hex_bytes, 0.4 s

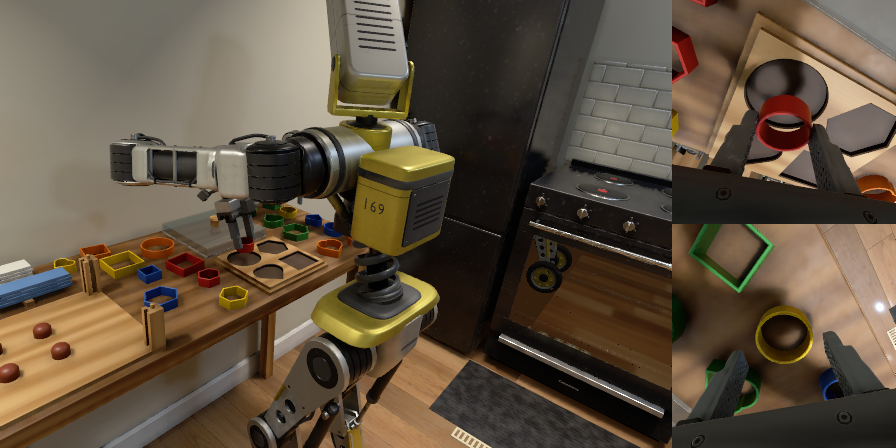R -106 534 1412, -1 100 -1, 87 1 49, 70. L -189 519 1053, 25 96 -11, 40 0 92, 47. Base. Camera 588, 4 39 92, 100 -10 0

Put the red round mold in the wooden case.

81C8048AD7D98088005D181F7F38738008008009C0800800800
